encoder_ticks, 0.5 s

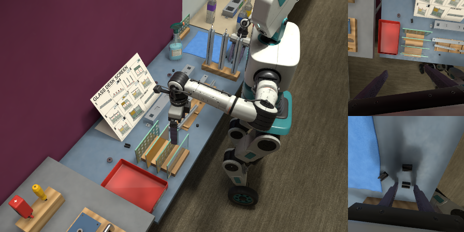R joints 74 110 -118 113 -77 44 -86, 208 -449 748, 10 33 -94, -96 28 0, 54. L joints -4 117 14 96 118 -97 12, 373 473 1107, 0 0 -100, 0 -100 0, 128. Torso joints 354. Base. Camera 192 1218 2108, 16 -62 -77, -97 -25 -1
2895,3301,700,3329,1177,2546,1067,54,2007,3377,2212,3136,3389,949,2180,128,354,0,0,2048

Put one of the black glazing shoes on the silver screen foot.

2892,3293,691,3324,1177,2530,1070,14,2007,3377,2212,3136,3388,949,2180,128,354,0,0,2048
